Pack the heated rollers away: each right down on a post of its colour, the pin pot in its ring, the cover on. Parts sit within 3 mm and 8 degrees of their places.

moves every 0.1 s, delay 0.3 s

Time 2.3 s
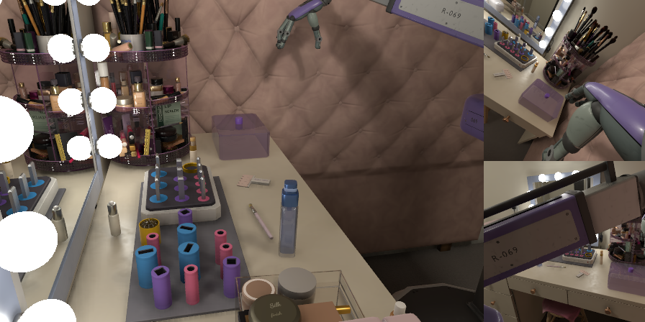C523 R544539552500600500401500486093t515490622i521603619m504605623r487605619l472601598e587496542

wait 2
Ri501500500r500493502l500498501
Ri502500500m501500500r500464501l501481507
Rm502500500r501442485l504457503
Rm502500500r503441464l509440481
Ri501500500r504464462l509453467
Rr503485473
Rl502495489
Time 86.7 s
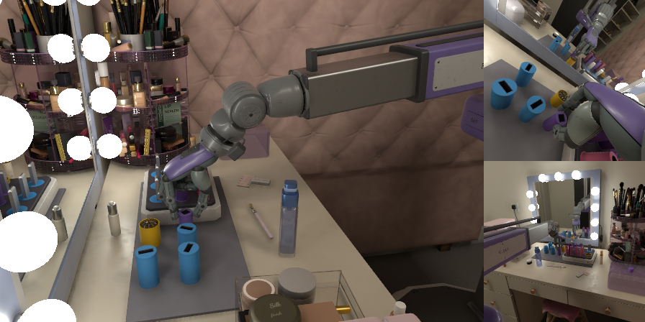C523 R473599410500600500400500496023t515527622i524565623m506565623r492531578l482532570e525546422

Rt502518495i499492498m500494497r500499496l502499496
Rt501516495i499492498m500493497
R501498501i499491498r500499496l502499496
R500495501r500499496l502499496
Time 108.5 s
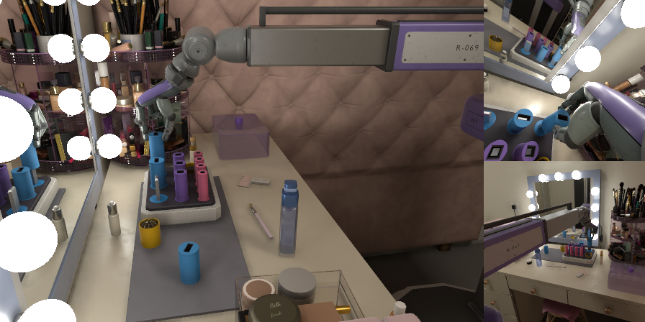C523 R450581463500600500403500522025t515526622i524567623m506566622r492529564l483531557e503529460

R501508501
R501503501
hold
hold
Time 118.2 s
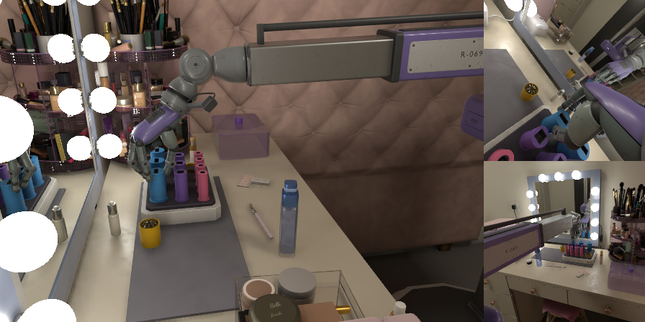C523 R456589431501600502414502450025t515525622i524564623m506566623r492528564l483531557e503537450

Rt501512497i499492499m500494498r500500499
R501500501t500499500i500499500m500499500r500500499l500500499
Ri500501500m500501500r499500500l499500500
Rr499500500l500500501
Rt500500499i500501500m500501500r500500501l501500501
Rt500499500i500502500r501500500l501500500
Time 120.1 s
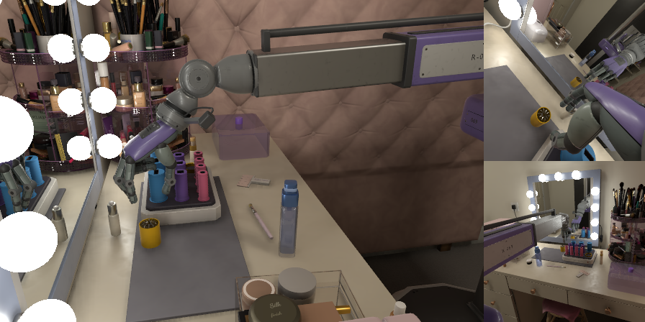C523 R456593410501600500409501459048t515516622i524579623m506579623r492531578l482531569e505540430

hold
hold
hold
hold
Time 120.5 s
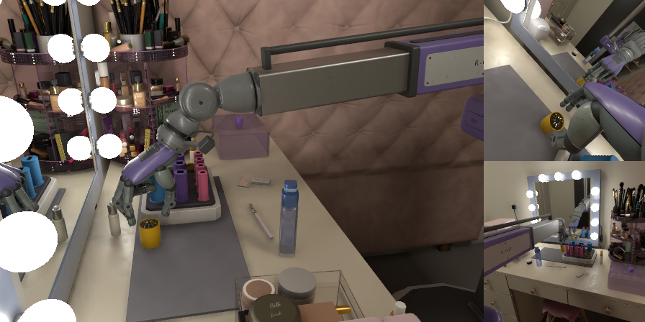C523 R457598406500600500408500461048t515516622i524579623m506579623r492531578l482532570e505545426

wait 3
R500507501t500503500i500497500m500497500
R500514502t500504500i500495500m500496500
R500516502t500504500i500495500m500496500
R500510501i500495500m500496500
R501505501t500502500i500496500m500496500
Rt500503500i500495500m500496500
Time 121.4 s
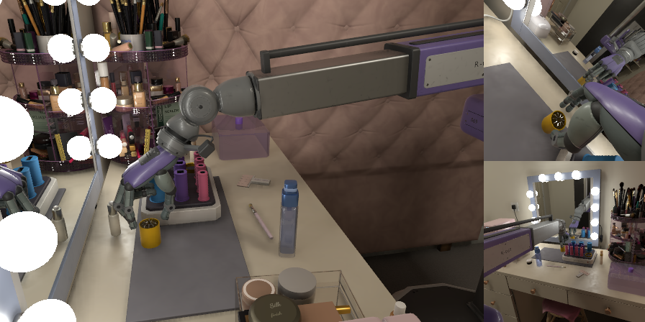C523 R456601407500600500408500461043t515518622i524576623m506577623r492531579l482532570e505548426

Rt500504500i500495500m500496500
Rt500499500i500501500m500496500
Rt500499500i500501500m500496500
Rm500498500
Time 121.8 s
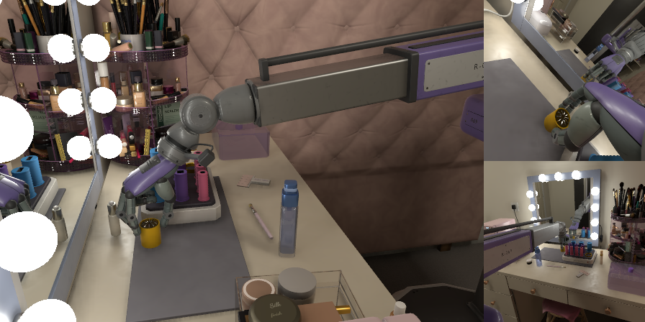C523 R456604407500600500408500461034t515521622i524570623m506571623r492531579l482532570e505550427

R501497500t501508499i500495499m500498499r500500498l500500499
R501494501t501512498i499492499m500496499r500499496l501499497
R501487501t501509498i499494499m500497499l501499496
R501479502t501510497i499494499m500496498r500499496l502499496
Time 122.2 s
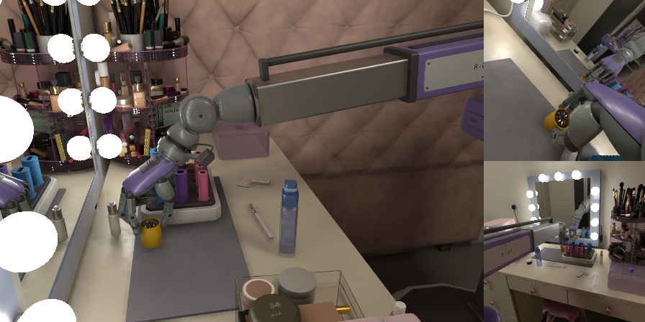C523 R456604407500600500408500461034t515520622i524571623m506568623r492531579l482532570e505550427

R501466504t501512497i499493499m500495498r500499496l502500496
R502455509t501513497m500494498r500499496l501500496
R504449517r500499496l501499496
R506449526t501513497i499492498r500499496l500499496
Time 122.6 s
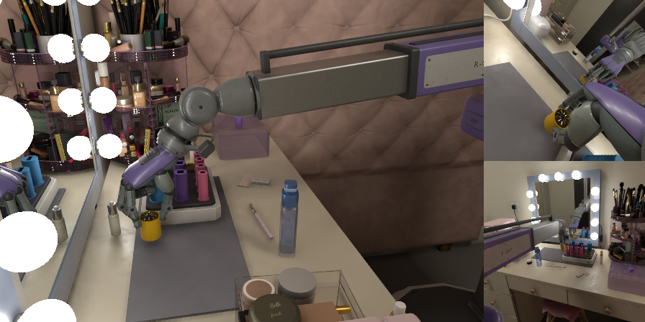C523 R456599407500600500408500461031t515522622i524569623m506568622r492530574l483531565e505547427

R508456536t501514496r500499496
R510465544t501516496i499491498m500493498r500499496l500500498
R511476552t501518495i499490498m500492497r500499496l500501498
R511484555r500500496
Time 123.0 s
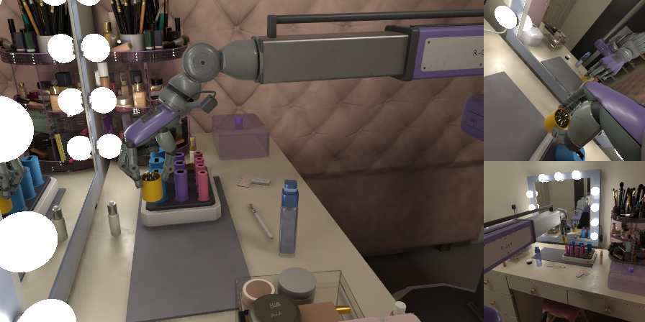C523 R458580414500600500408500461031t515522622i524568623m506568622r492529570l484530560e507532432

R512489557l500501499
R513491558
R513492558t502518495r500500497
R512495557
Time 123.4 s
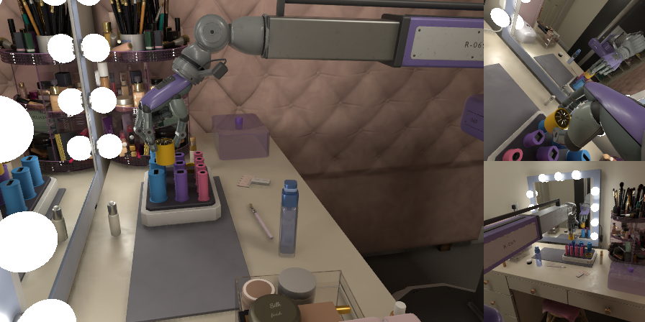C523 R462572433500600500408500461030t514522621i524568623m506568622r492528566l483531557e511523447

R512505555
R511517550
R508531537
R505538524
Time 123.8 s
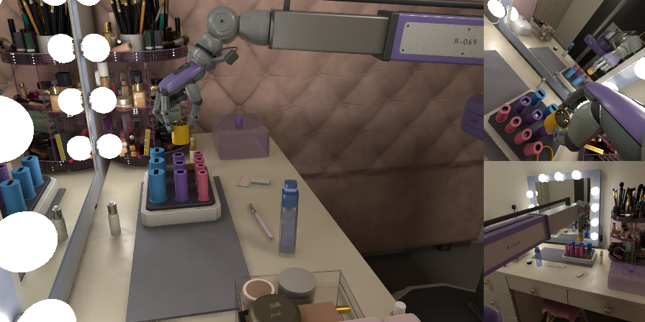C523 R466570455500600500408500461030t514522621i524568623m506568622r492528564l483531557e515521466

R503534512
R502525505500500500500
R502512501
R501504500
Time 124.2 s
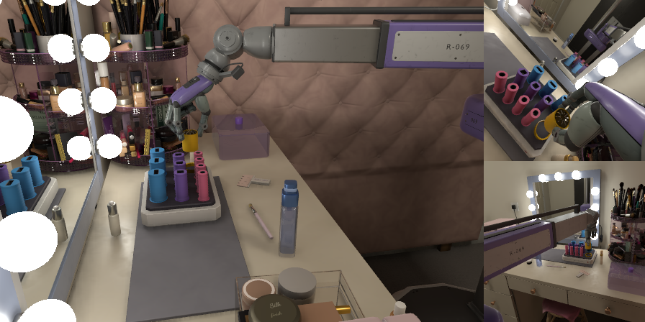C523 R469583469500600500408500461030t514522621i524568623m506568622r492528564l483531556e518532480

hold
hold
Rt503518495
R501500501
R501506501499500499500
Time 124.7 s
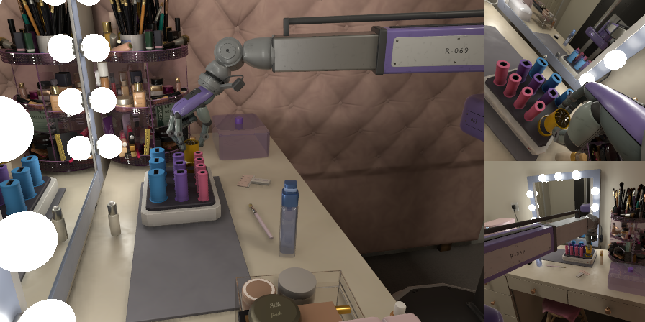C523 R469587469500600500408500461030t514522621i524568623m506568622r492528564l483531556e518535480

R500511502497500499500
R500513502
R501512501
R501508500
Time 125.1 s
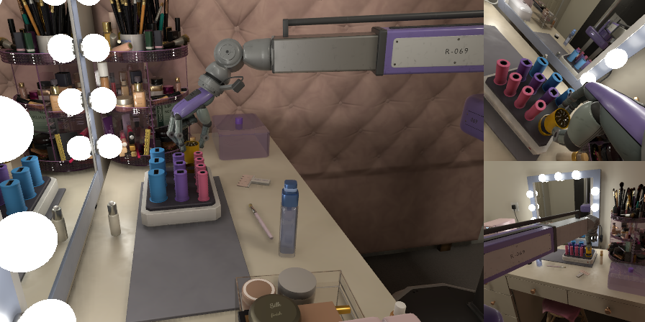C523 R469588469501600499408500461030t515522622i524568623m506568622r492528564l483531556e518536481

R501505500
R501503501
hold
hold
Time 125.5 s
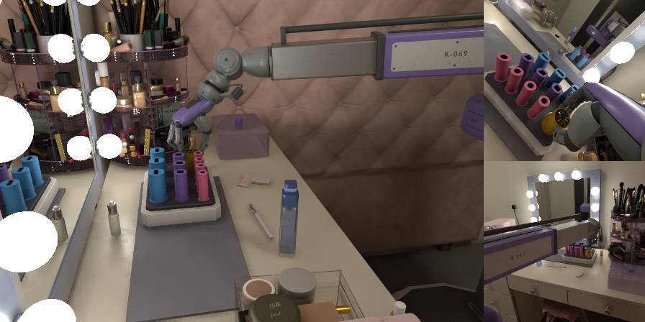C523 R469593469501600497408500461030t515523621i524568623m506568622r492528564l483531556e518540482

hold
Rt501509498i499495499m500496499r500500499
R501500500t500499500i500499500m500499500r500500501
Ri500501500m500501500r499500500
Rr500500499
Rt500500499i500501500m500501500r500500499
Rt500499500i500501500m500501500
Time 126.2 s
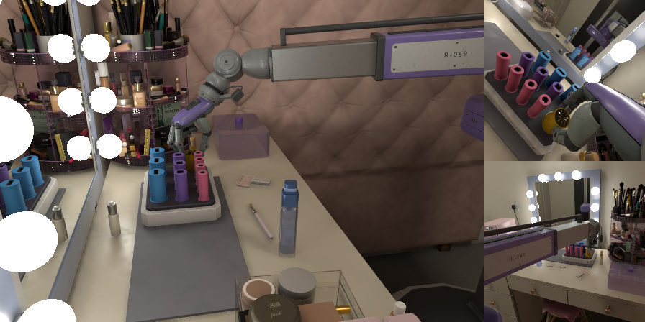C523 R469593469501600497408500461032t516522622i524569623m506568622r492528564l483531557e518541482

R501498501t500495500i500505500m500506500r500500501
R501495501i499508500m500508500r500501506l499501504
R501488502i499506500l500500505
R502480504500501500500t500500501r499502509l500500509
R506471512500504500500r499502508l500501507
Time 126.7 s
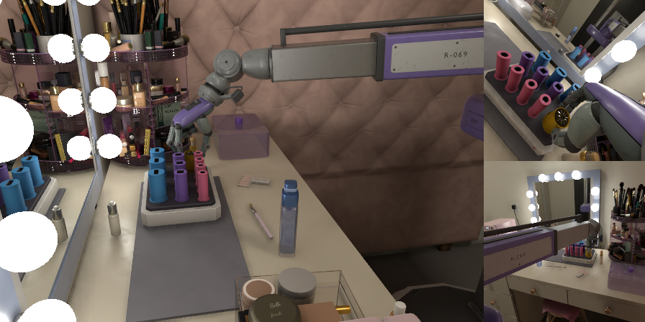C523 R469593469501600497408500461040t516518621i524574623m506573623r492528565l483531557e518541482

R510466523500507500500m500501500r499501503l500501504
R516472537500512500500r500501503l500501502
R520483547501515500500l500500504
R523494552501517500500
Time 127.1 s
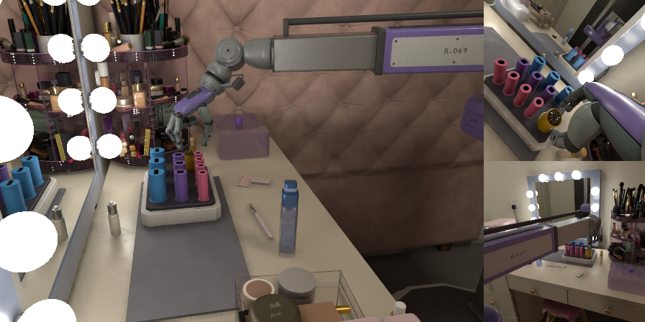C523 R470586472501600497407500464046t515517622i524578623m506578623r492530576l482532566e519536483

R523501554501517500500
R523506554501517500500
R522507554501517500500
R523507554501518500500
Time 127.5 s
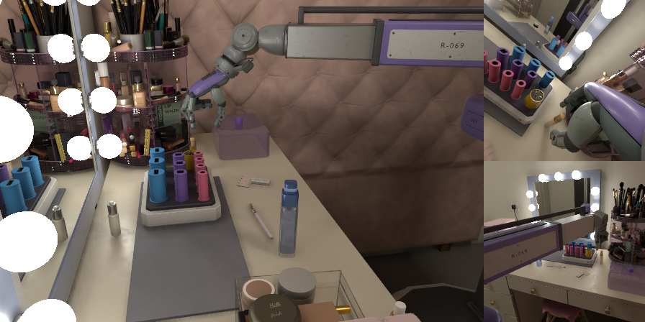C523 R478580490500600498401500483046t515517622i523578623m506578623r492531578l482532570e528529492

R523507554501518500500
R523507554501517500500
R523507553501517499500
R521507550501516499500
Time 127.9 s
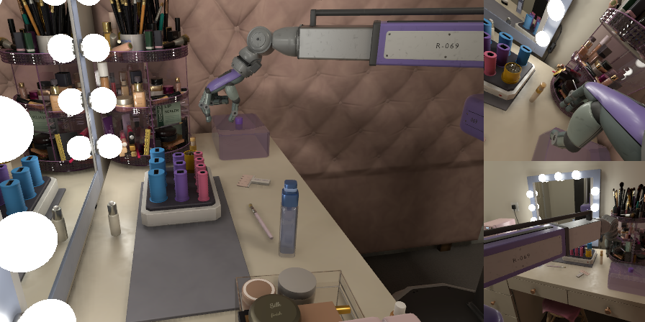C523 R486583511499600498400500506046t515517622i523578623m506578623r492531578l482532570e537532504

R520506546501515499500
R515504536502512500500
R510502524501508500500
R505501512501504500500
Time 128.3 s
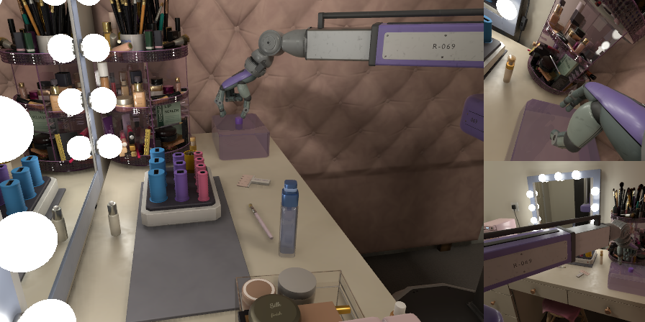C523 R495586531500600498404500528046t515517622i523578623m506578623r492531578l482532570e545534515

R503500505
hold
hold
hold
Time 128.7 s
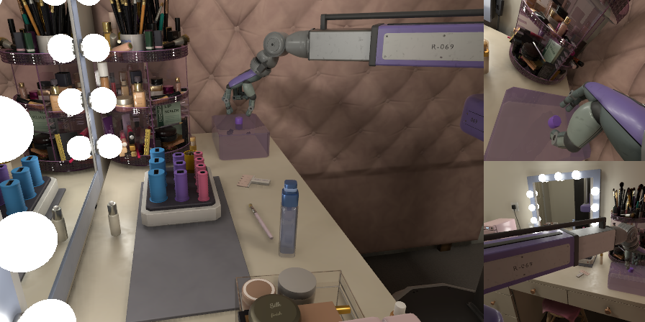C523 R498587540500600499407500537046t515517622i523578623m506578623r492531578l482532570e548535521

hold
hold
R500500499
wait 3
R501507500t500504499i500497500m500497500
R501514500t500505499i500495500m500496500
R501516500i500495500m500496500
R500511500t499503500i500495500m500496500
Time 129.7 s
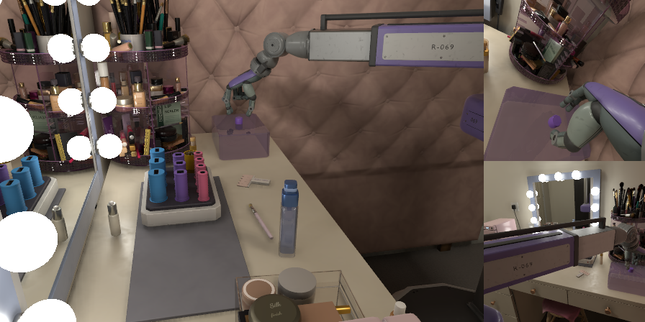C523 R498587539500600500407500537046t515517622i523578623m506578623r492531578l482532570e548535521

R500505499t499503500i500495500m500496500
Ri500495500m500496500
Rt500503500i500495500m500496500
Rt500504500i500495500m500496500
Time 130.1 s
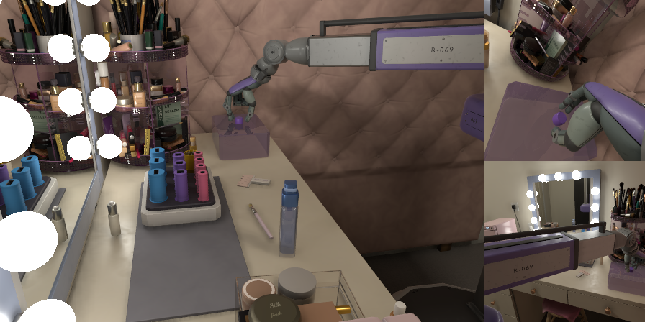C523 R498592540500600500407500537036t515522622i523572623m506574622r492531578l482532570e548540521

Ri500495499m500496500
Rt500504500i500494499m500496500
Rt500504500i500497499m500496500
Rt500504500i500502500m500496500
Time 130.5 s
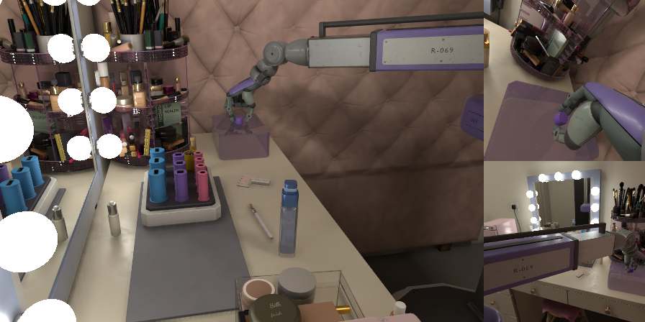C523 R498593539500600500407500537027t515525622i523566623m506568622r492531578l482532570e548540521

Rt500499500m500496500
Rt500501500i500503500m500501500
Rt501507498i500498500m500498499r500500498
Rt501512497i499496499m500496498r500499496l501499497
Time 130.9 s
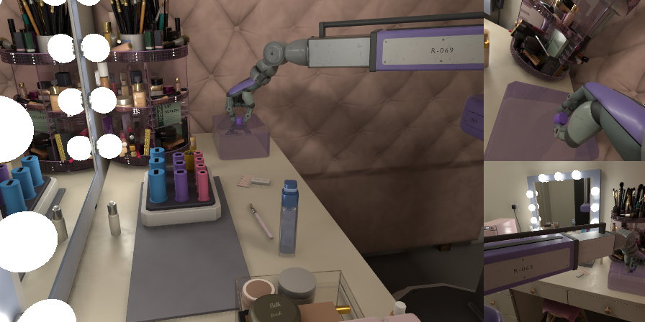C523 R498593539500600500407500537020t515529622i524563622m506564623r492531578l482532570e548540521

R501498500t501508498i499497500m500496499l501499496
R501496500t501508498i500497500m500495499r500499496l502499496
R501489500t501509497i500496499m499494498r500499496l502500496
R500482500t501511497i499495499m499493497r500499496l501500496
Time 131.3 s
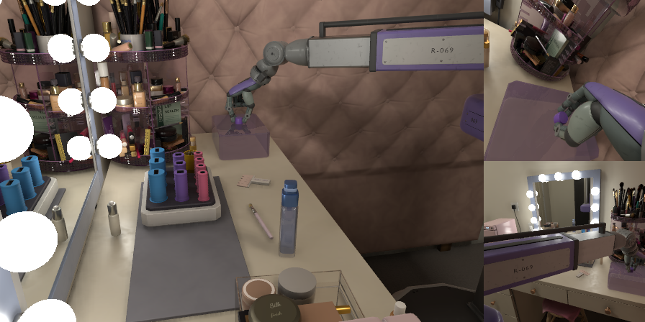C523 R498593539500600500407500537018t515531622i523564622m506563623r492531576l482531568e548540521

R501472495t501513496i499495499m500492497r500499496l501499496
R502464488t501514495i499494498m500492496r500499496l500499496
R504462474t501516494i499492498m500491496r500499496
R505464462r500499496
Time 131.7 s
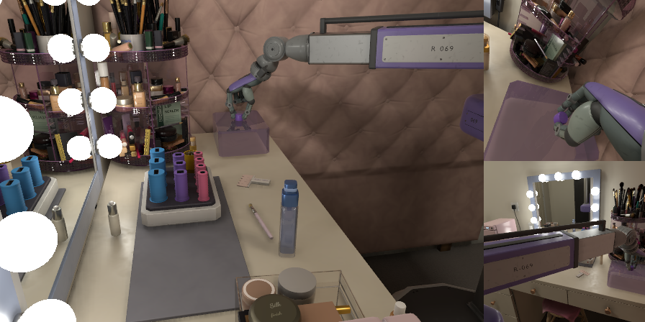C523 R498588539500600500407500537017t515531622i523564623m506563623r492530572l484531562e548538521

R507470452i499493498r500499496l500501499
R507476448r500500496l501501499
R505480446
R501482446
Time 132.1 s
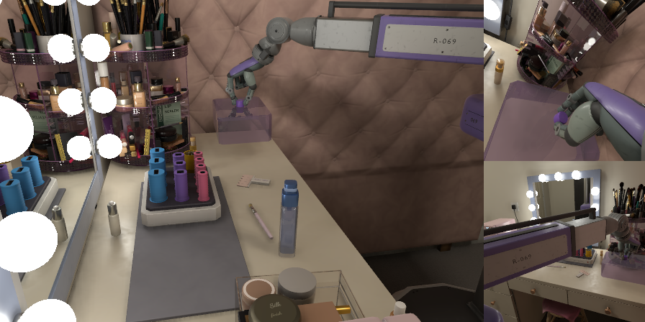C523 R500575529500600500407500537016t516532622i523563623m506563623r492528568l483530559e550527513

R496483447
R491483447
R485482449
R481482450
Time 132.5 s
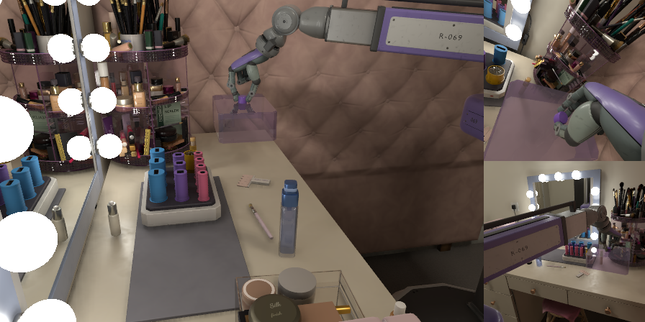C523 R501568508500600500407500537016t516532622i523563622m506563622r492528566l484531557e552520496

R476482453
R473482454t500515494r499500497l500501500
R470482455
R469482456
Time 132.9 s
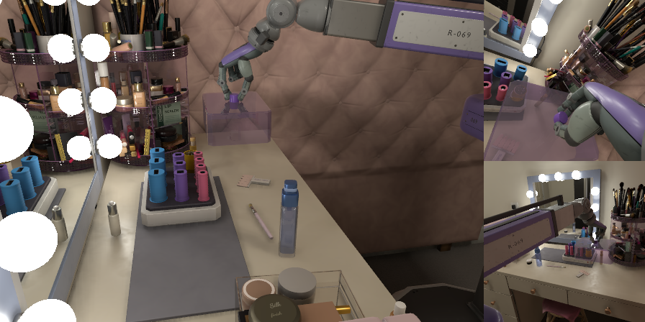C523 R495562488500600500407500537016t516532622i523563622m506563622r492528566l484531557e548515480

R467482458
R467483459
R466488459
R467495459
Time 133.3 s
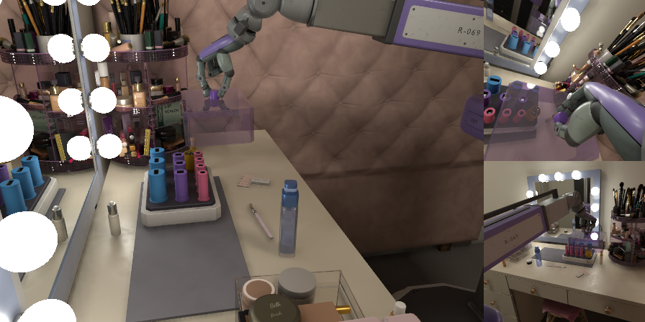C523 R483555471500600500407500537016t515531621i523563622m506563622r492528564l483531556e536509465

R473509465
R480521474
R489525486
R495521494
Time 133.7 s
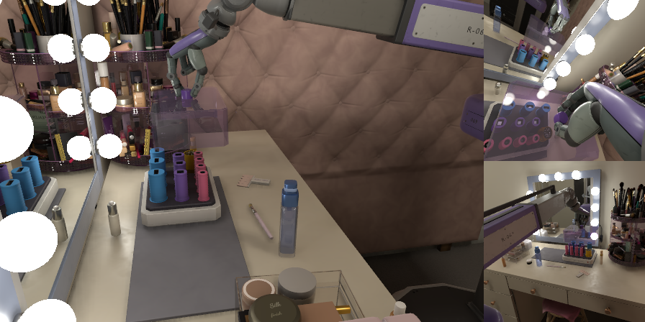C523 R469552455500600500407500537016t515531621i523563622m506563623r492528564l483531556e523506452

R500512499
hold
R501499501
hold
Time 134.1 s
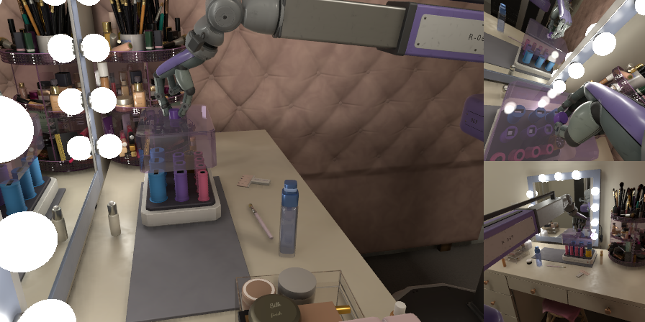C523 R465562449500600500407500537016t515531621i523563622m506563623r492528564l483531556e517513445

hold
hold
hold
R501497502
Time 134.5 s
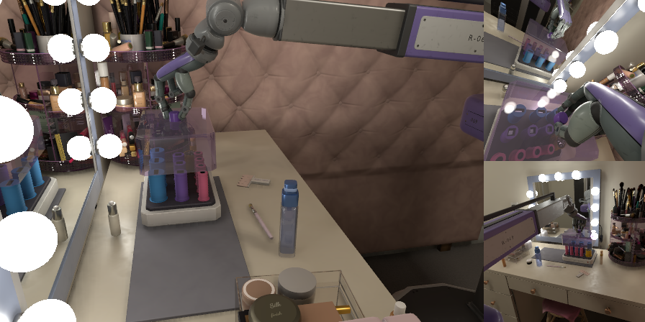C523 R465562449500600500407500537016t515531621i523563622m506563622r492528564l483531556e517514445

hold
hold
hold
R502503501500500501500
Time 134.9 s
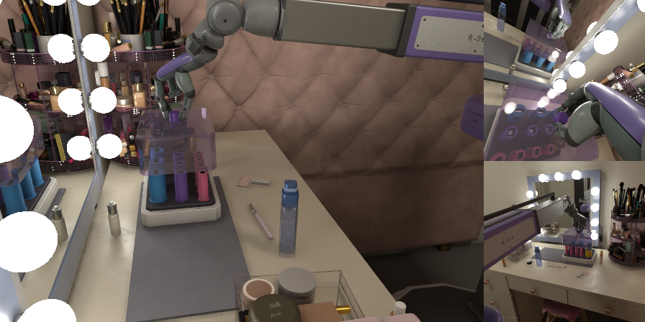C523 R465562449500600500407500537016t515531621i523563622m506563622r492528564l483531556e517514446

R502509501500499502500
R502518501
R501524500
R501529500
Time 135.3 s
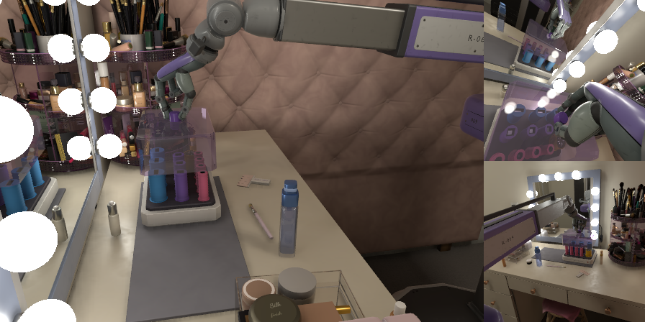C523 R465563450499600500407499537016t515531621i523563622m506563622r492528564l483531556e517514446

R501530500
R501524501
R501517501
R501510501
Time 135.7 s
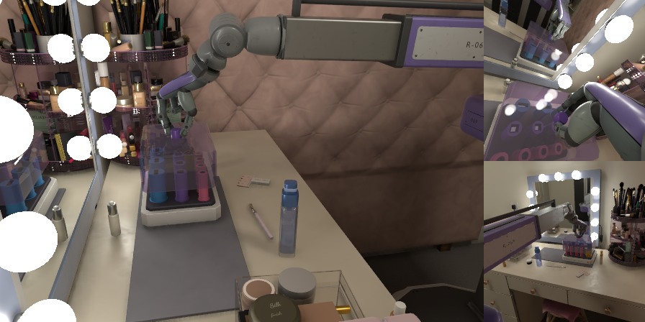C523 R465573449498600500407498536016t515531621i523563622m506563623r492528564l483531556e518523446

R501507501
R500505500
R501504500
R501502500
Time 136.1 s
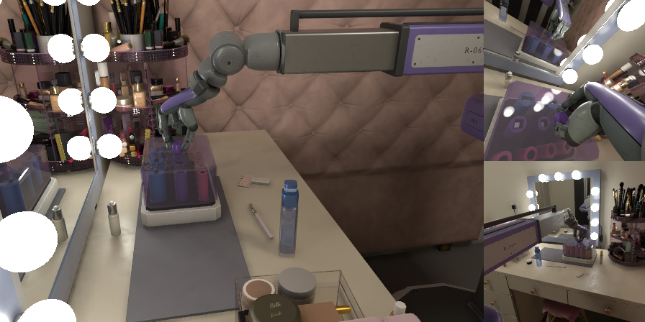C523 R465580449498600500407498536016t515531621i523563622m506563623r492528564l483531556e518530446

R501500501
hold
hold
R501499501t500508497i500497499m500495498r500500499
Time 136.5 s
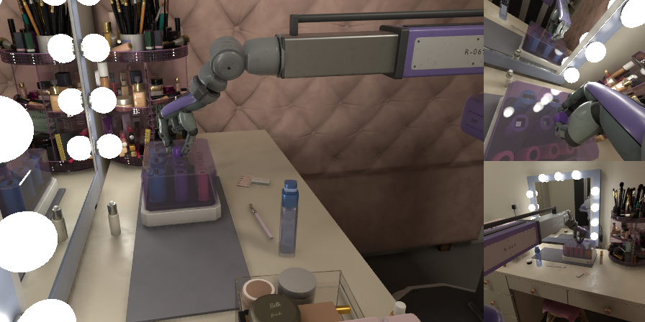C523 R465582449498600500407498536016t515531621i523563622m506563623r492528564l483531556e518532446

R501500501t500501500i500501500m500501500r501500500l500500501
Rt500499500r499500500l500500499
Rm500501500r499500500l500500499
Rt500499500i500501500m500501500l501500500
Rm500501500l500500501
R501498501t500495500i500505500m500505500
R501496501t500490500i500510501m500509500r500501505l500500507
R501489500t500489500i500513501m500512500r500501506l501499508
R502480500t500489500i500513500m500512500l500500506
R505469501t500489500i500513500m500512500r500501503l500501507
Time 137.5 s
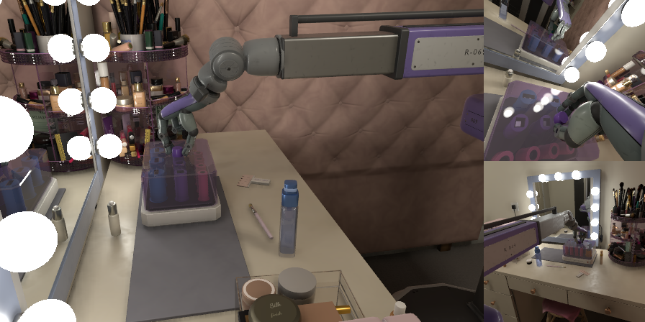C523 R465583449498600500407498536023t515528622i524566622m506566623r491528565l482531556e518532446

R511460502t500489500i500512499m500511500r500501503l500501506
R523459502t500489500i500511499m500511500r500501503l500501506
R534461503500500499500t500489500i500510498m500511500r500501503
R541467504t500489500i500510498m500511500r500501503
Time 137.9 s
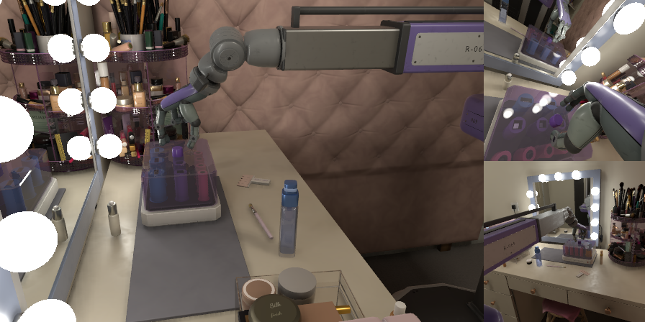C523 R465576449498600500407498536053t515514622i524583623m506581623r491530572l482531564e519527446

R541473504t500489500i500510497m500511500l500501502
R535481503500500499500t500490500m500509500
R526486502
R515493502
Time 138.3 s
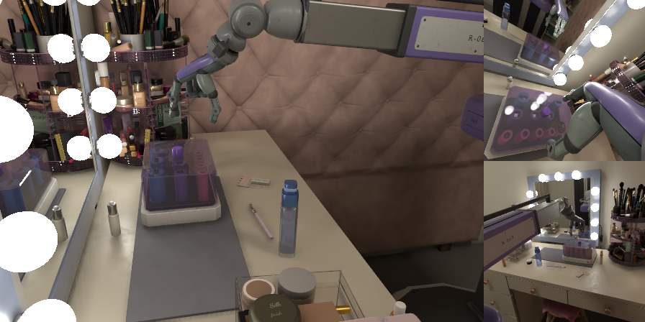C523 R476562450499600500407499536081t515500622i524597621m507596623r492531577l482532569e529514447

hold
R501499501
hold
hold
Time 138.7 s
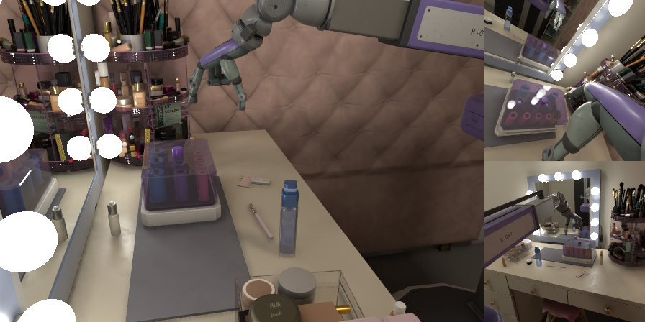C523 R487556451499600500407499536093t515490622i524603619m507604623r491532578l482532570e540510447

hold
hold
hold
hold
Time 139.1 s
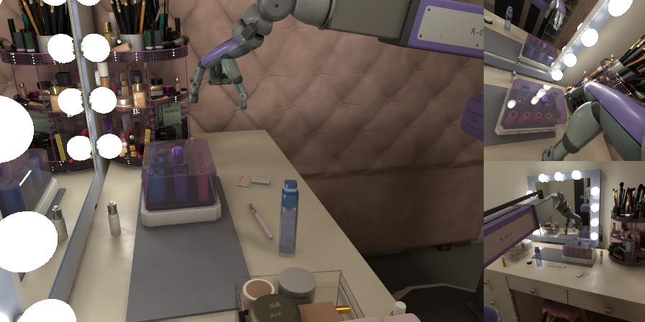C523 R487556451500600500407500536093t515490622i524604619m507605623r491532578l482532570e540509447

hold
hold
hold
hold
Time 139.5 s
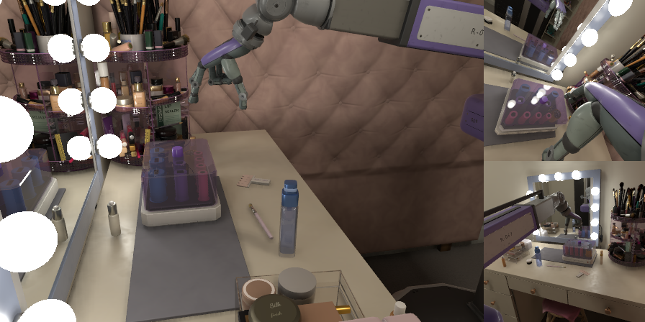C523 R487556451500600500407500536093t515490622i524604619m507605623r491532578l482532570e540509447

hold
